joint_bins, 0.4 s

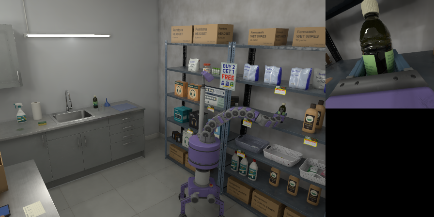R joints 24 17 1 16 -81 -28 -111, 759 -29 1259, 58 80 14, 81 -58 -5, 68. Torso joints 30. Base. Camera -312 -2328 2003, -6 95 -30, 100 6 0

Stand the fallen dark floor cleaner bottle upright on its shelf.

123 136 134 122 140 122 119 169 128 128 128 128
